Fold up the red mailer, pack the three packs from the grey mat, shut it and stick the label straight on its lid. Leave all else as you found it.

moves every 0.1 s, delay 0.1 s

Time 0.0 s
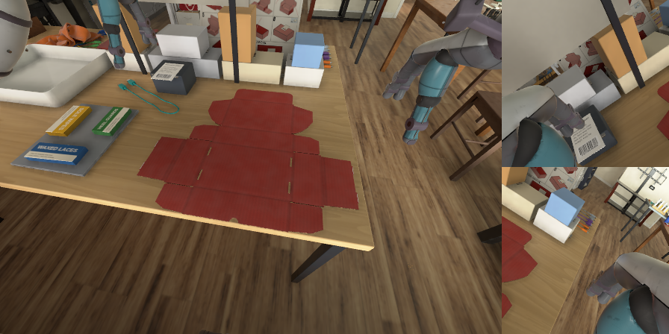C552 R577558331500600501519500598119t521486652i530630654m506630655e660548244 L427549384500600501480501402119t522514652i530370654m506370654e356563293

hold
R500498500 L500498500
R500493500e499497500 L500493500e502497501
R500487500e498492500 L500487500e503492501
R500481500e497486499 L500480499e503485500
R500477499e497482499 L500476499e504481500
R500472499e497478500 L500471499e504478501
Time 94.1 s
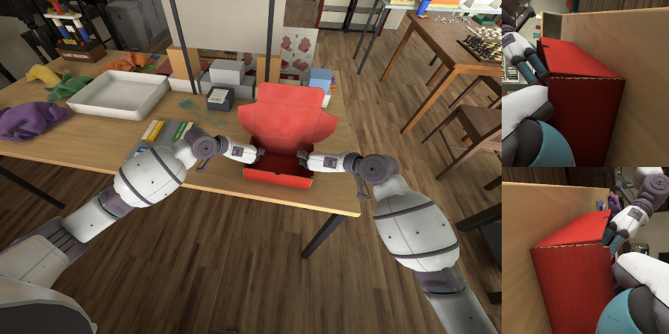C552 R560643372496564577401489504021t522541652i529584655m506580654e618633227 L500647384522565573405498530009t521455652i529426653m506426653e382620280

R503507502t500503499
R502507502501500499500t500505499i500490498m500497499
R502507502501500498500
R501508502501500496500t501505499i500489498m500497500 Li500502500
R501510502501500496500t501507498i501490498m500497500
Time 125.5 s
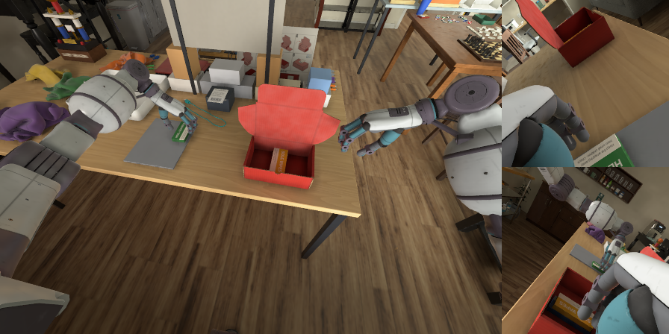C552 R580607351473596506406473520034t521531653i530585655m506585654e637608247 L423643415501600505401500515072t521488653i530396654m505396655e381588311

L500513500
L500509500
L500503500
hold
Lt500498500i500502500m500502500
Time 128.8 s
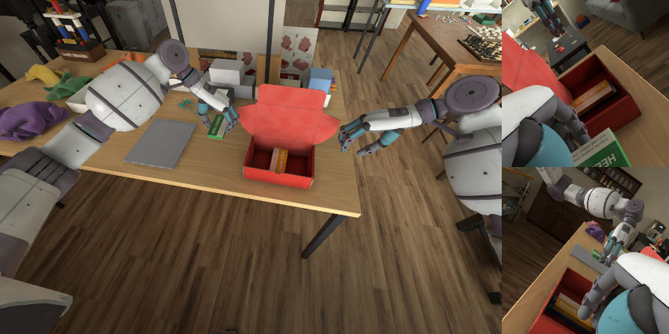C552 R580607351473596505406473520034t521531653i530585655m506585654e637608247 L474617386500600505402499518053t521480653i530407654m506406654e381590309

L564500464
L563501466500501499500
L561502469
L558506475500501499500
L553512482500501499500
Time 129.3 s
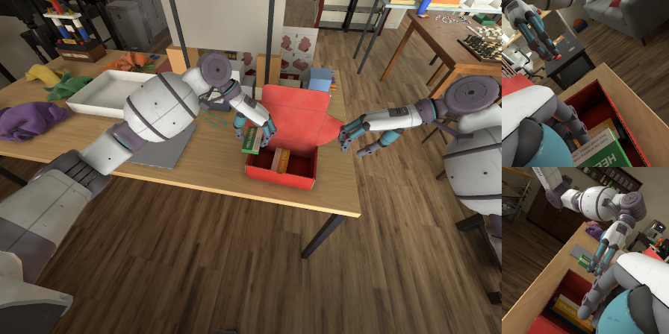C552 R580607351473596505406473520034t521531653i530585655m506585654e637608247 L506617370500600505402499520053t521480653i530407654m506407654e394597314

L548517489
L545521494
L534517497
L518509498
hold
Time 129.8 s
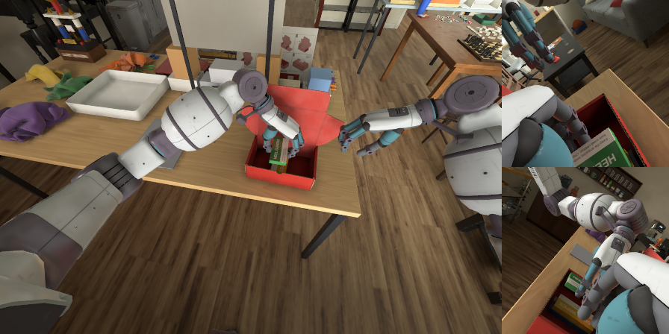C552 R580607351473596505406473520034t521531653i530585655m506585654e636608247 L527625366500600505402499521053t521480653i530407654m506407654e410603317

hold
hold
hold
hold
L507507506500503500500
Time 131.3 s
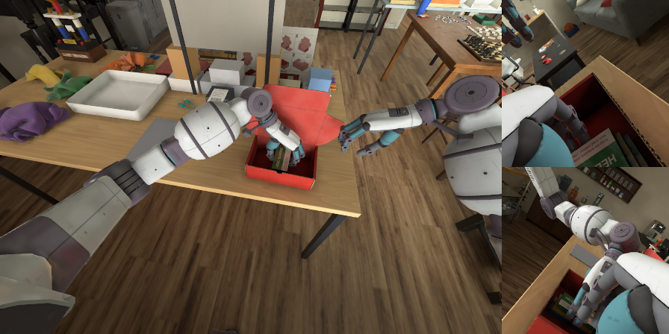C552 R580607351473596506406473520034t521531653i530585655m506585654e637608247 L531641369501600505404500527056t521482653i530405654m506405654e415608316

Lt500502500i500497500m500497500
Lt500506500i500493500m500493500
Li500493500m500493500
hold
Lt501501500
Lm500499501
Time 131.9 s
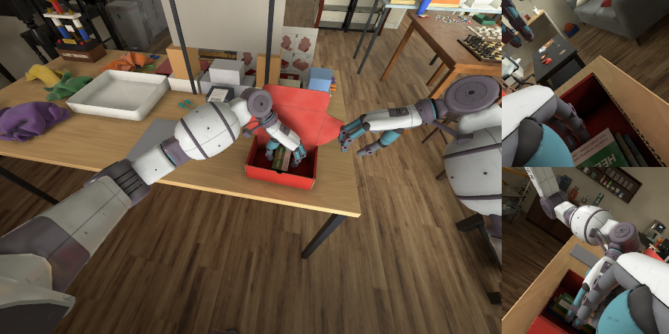C552 R580607351473596506406473520034t521531653i530585655m506585654e637608247 L531641369501600505404500527070t521488653i530397654m506397654e415608316

L500496499
L499478498
R500498500500501500500 L498457496500499500500t500499500
R497489502501507500500 L494449497498494499500
R493480503501514500500 L489457497496488498500t500499500i500501500
R491474504501519500500 L485471500495484497500m500501500
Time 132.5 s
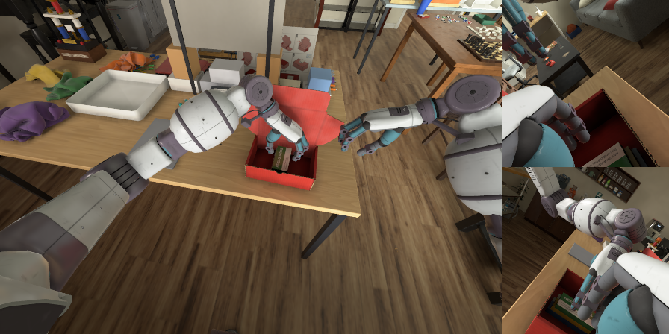C552 R580606351473596507407473523034t521531653i530585655m506585654e637608247 L530628367502600505403501524070t522487653i530397654m506397655e414604318

R490472505502520500500 L484481502494482497500t500498500m500502500
R491473506502520500500 L484490503494481497500
R491473506502519500500 L484494503494481497500i500501500
R491473506502519500500 L484496503495481497500t500497500i500503500m500501499
R490473505502519499500 L484496503495481497500t500499500i500502500m500501500
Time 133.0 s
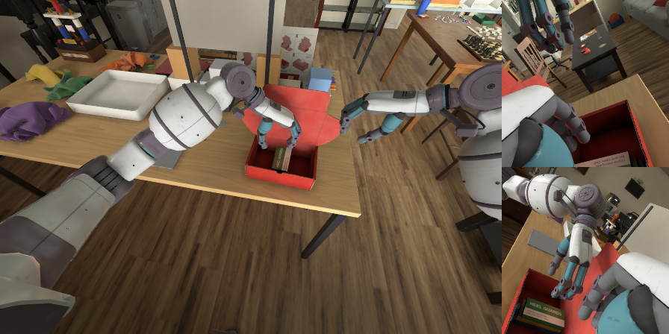C552 R575593354478596516419473552034t521531653i530585655m506585654e640606244 L523618368507600497400506494067t522486653i530398654m506398655e404604314

R489475506501519499500 L484497503495481497500t500496500i500502500m500502500
R489476508501519500500 L484497503494481497500t499499500
R487479510501519500500 L485498503494481497500m500501500
R486482511501520500500 L484498504495481497500
R484483513501520500500 L485497503495481497500
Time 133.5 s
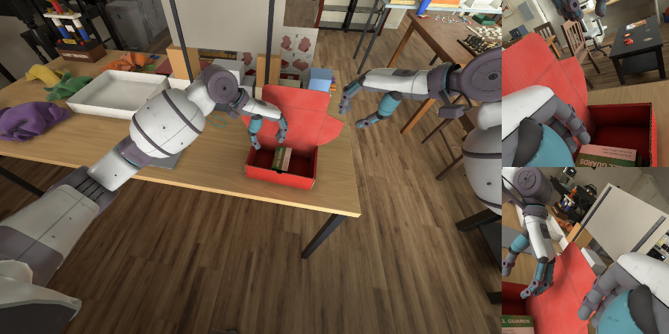C552 R570581358485596524440472575034t521531653i530585655m506585654e640603249 L515616369514598490409509461062t521483653i530401654m506400654e395606308

R482486515501519500500 L484497503495481497500
R480488517500519500500 L484497503495481497500t500496500i500502500m500501500
R479491519500519500500 L484498503495481497500t500499500i500501500
R477494521500519500500 L484497503495482497500t500498500i500502500m500501500
R476497523500519500500 L484497503495482496500t500495500i500504500m500503500
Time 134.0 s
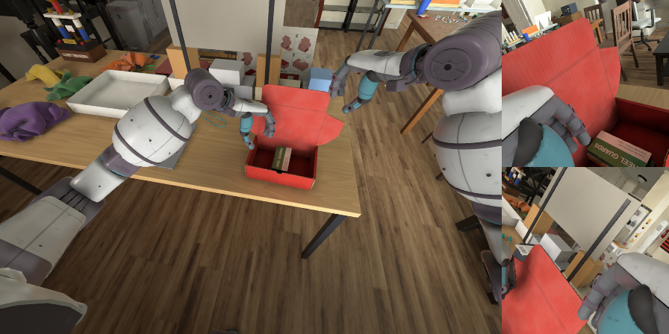C552 R562574366493596527469472591034t521531653i530585655m506585654e632603263 L508615370524596487427509432059t521481653i530402654m506401654e388608301

R475498524499520500500 L483496504495481496500t501500500i499500500m500501500e487501487
R475498524499520500500 L482497504494481496500t500497500i500502500m500502500
R474498524499519500500 L480495506494482495500t500501500i500500501
R474499524499519500500 L480495506494482495500t500499500i500501500m500502500
R474498525499519500500 L478493508495482494500t500498500i500502500m500501500
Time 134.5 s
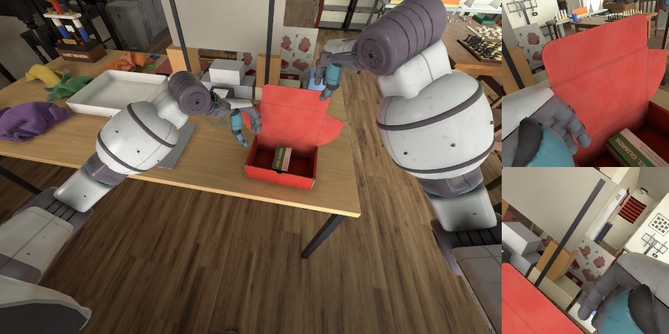C552 R550572378501596527501473596034t521531653i530585655m506585654e615602281 L499613372535593487453505412054t522478653i530405655m506404654e382610294

R476498523499518500500 L477491510495483492500t500494499i500504499m500502499
R484500515500512499500 L474490514495485490500t500499500i500502500m500503500
L472486517495486488500t500498500i500502500m500502500
R500501500500501499500 L469484520496488486500t500501500m500500501
L468482523497490484500t500497500i500504500m500503500
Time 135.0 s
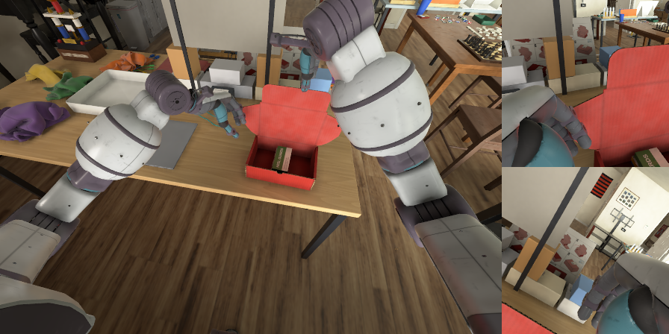C552 R542571386506597525525474593034t521531653i530585655m506585654e602600293 L488607378552585490480501402048t522476653i530408655m506407654e377611286

L471484526497491482500m500505500
L479487529497491482500t500498500i500501500m500501500
L502495534498491482500t500494499i500504499m500502499
L522501537499492483500t500499500i500503500m500503500
L525504526500495489500t500497500i500503500m500505500
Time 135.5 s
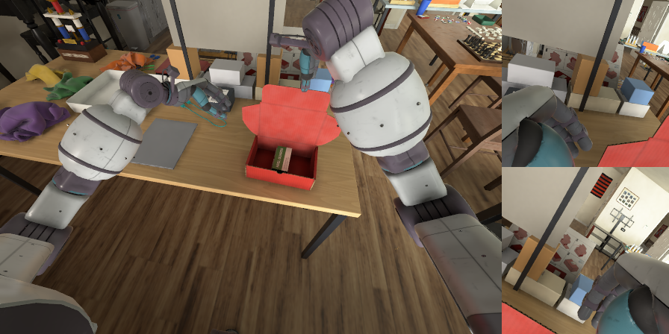C552 R542571386507597525525474593034t521531653i530585655m506585654e602600294 L478599392576565497496500400041t522472653i530412654m506410654e377615281

Lt500502501i500499501m500499501
Lt500495500i500503500m500501500
L499500498t500501500i500501500m500501500
Lt500499500i500502500
Li500499500m500502500
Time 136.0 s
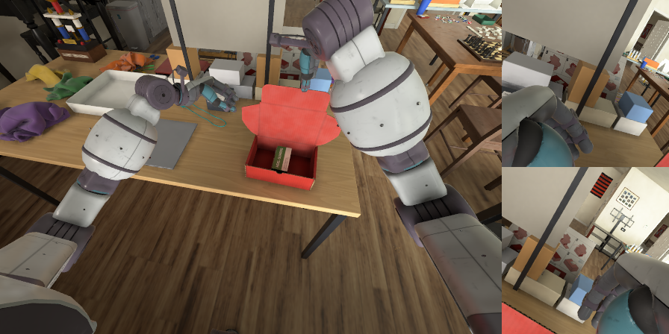C552 R542571386507597525524474593034t521531653i530585655m506585654e601600294 L484600399582557500500500400034t522469653i530415655m506413654e385620284

R502501501 Lm500501500
R502501501 L502500501
hold
R501501500
hold
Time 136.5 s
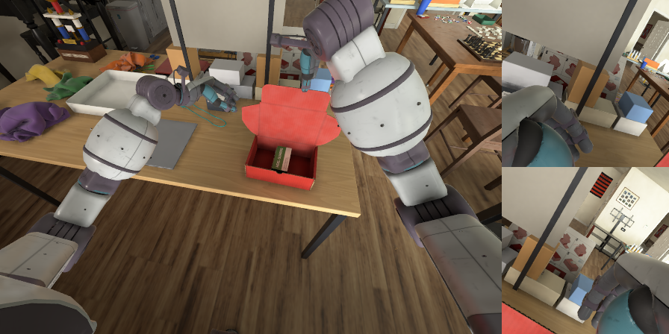C552 R542572386506597525524474593034t521531653i530585655m506585654e601600293 L484600399582558500500500400034t522469653i530414655m506415654e385620284

hold
hold
R500505501
R500510501t500504500i500498500m500499500
R500514501t500501500i500499500
R500513501t500504500i500496500m500495500
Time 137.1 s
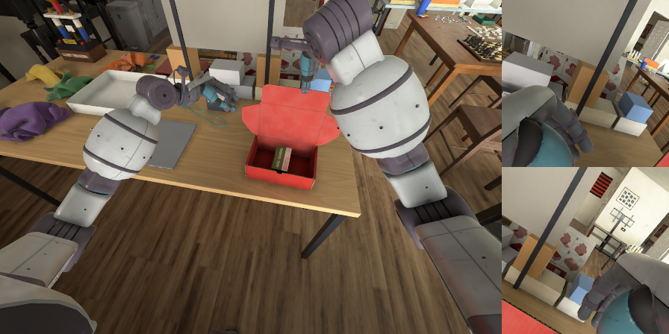C552 R542574387506597525524474593033t521532653i530585655m506585654e602601292 L484600399582558500500500400034t522469653i530414655m506415654e385620284

R500513501t500504500i500495500m500495500
R500514501i500495500m500495500
R500514501t500503500i500495500m500495500
R500513501t500503500
R500508500t500499500i500499500m500499500
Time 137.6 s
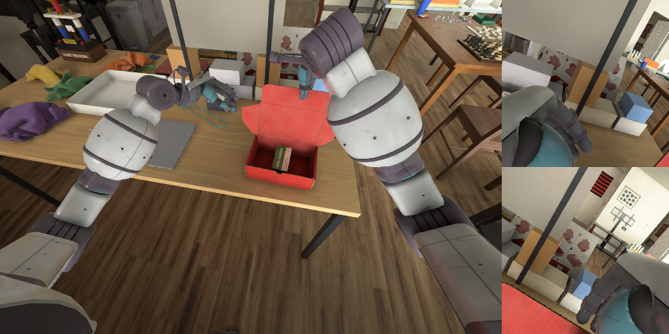C552 R542580387507597525525474593021t522537653i530578655m506578655e602604289 L484600399582558500500500400034t522469653i530414655m506415654e385620284

Rt500504499i500497499m500499499
Rt499500500i500499500m500499500
Rt500503500i500498500m500498500
Rt500502501i500497501m500496501
Rt500503500i500496500m500495500
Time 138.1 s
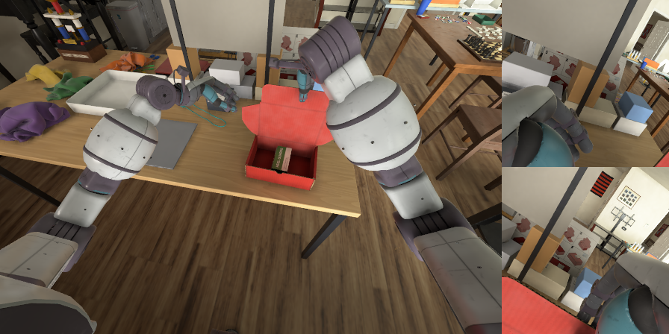C552 R542582387507597525525474593015t521540653i530575654m506575654e602606288 L484600399582558500500500400034t522469653i530414655m506415654e385620284

Rt500504500i500495500m500495500
Rt500504500i500494500m500494500
Rt500504500i500495500m500495500
Rt500504500i500494500m500495500
Rt500502500
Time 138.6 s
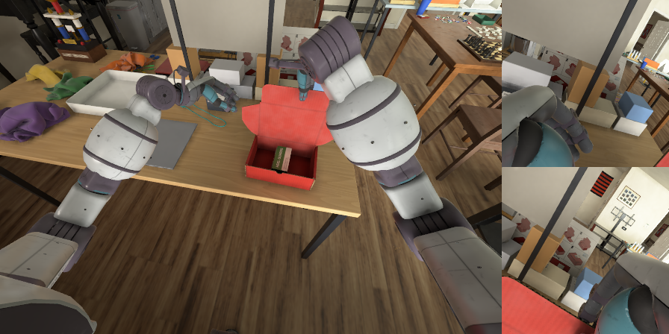C552 R542582387507597525525474593002t522545653i530567655m506567655e602606288 L484600399582558500500500400034t522469653i530414655m506415654e385620284

Rt500503499i500497499m500498499
Rt501508497i500495497m500498498
R500501500501500500500t501512496i499494497m501497498
R499502496507500498500
R498503490514500496500i499493497m500496498
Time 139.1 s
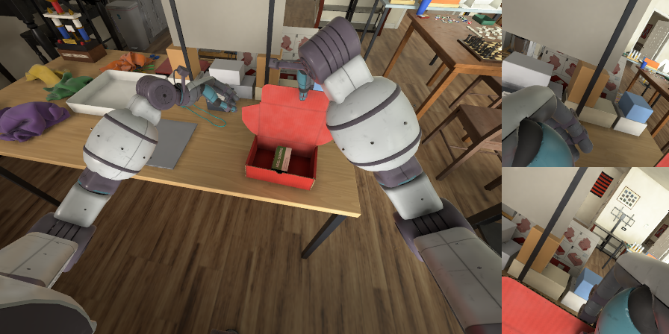C552 R542583387507596526524473593000t522546653i530565654m506566654e602606288 L484600399582558500500500400034t522469653i530414655m506415654e385620284

R497504486519500495500m500495498e517517473 L500500499
R497506486520500495500e518517470
R497508487520500495500e516518469
R497509487520500495500e513519468
R497512488520500494500e512520467
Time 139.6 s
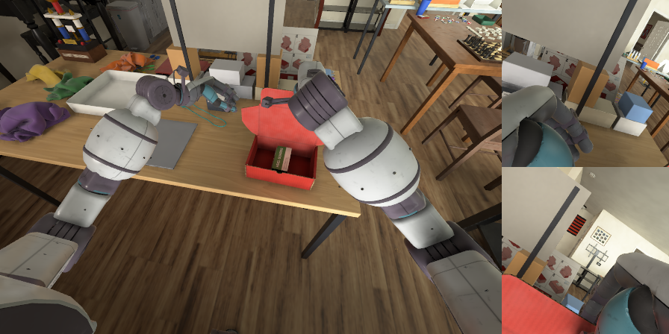C552 R541583382514582555521443580000t521547652i529566655m506567655e609613277 L484600399582558500500500400034t522469653i530414655m506415654e385620284

R497514489520500494500e511519466
R497516490519500495500
R498518491519499495500
R498520492519500495500
R498522494520500494500e505515468
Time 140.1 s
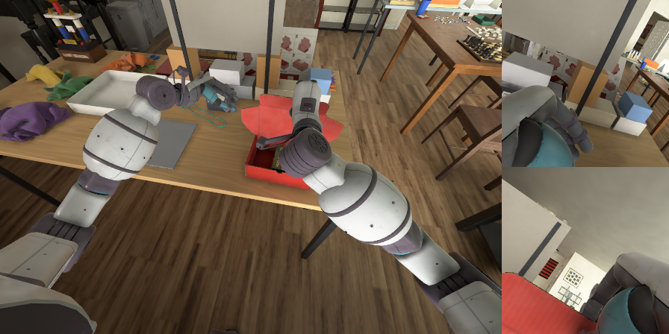C552 R540586377520558579515419556000t521550652i529568655m506568656e614621262 L484600399582558500500500400034t522469653i530414655m506415654e385620284

R499522495520500494500e503513472
R499523496520500494500e502511475
R499523497519500495500
R499522498519500495500
R499523499519500495500
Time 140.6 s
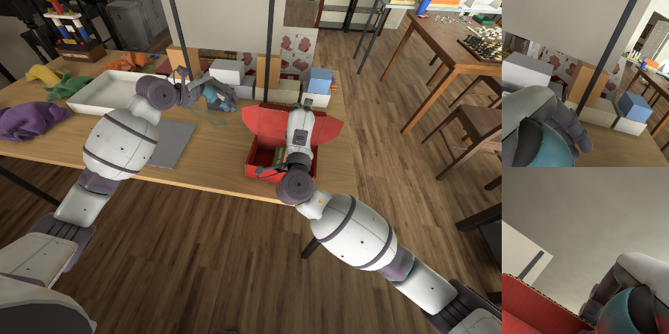C552 R539593374524527593507404526000t522549652i529567655m506568655e615628248 L484600399582558500500500400034t522469653i530414655m506415654e385620284

R500523501519500495500
R500522503520500495500
R500519503517499495500t501507498i500493498m500496498
R500508501504499498500t500503499i500498499m500499499
R499493498490500502500t500501500i500501500m500501500e504499496
